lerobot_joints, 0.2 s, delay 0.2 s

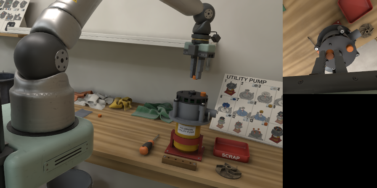R joints -13 44 -54 88 37 68 -27, 565 -204 301, -1 1 -100, -35 -94 -1, 18. Torso joints 583. Base. Camera -325 -480 448, 84 48 -25, 51 -86 7
{"j1.pos": -13.0, "j2.pos": 43.5, "j3.pos": -53.7, "j4.pos": 87.9, "j5.pos": 36.9, "j6.pos": 68.3, "j7.pos": -27.3, "grip.pos": 16, "t1.pos": 583.1, "forward.pos": 0.0, "left.pos": 0.0, "turn_left.pos": 0.0}

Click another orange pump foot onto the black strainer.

{"j1.pos": -12.5, "j2.pos": 46.2, "j3.pos": -52.5, "j4.pos": 90.1, "j5.pos": 39.8, "j6.pos": 63.9, "j7.pos": -28.8, "grip.pos": 0, "t1.pos": 583.2, "forward.pos": 0.0, "left.pos": 0.0, "turn_left.pos": 0.0}
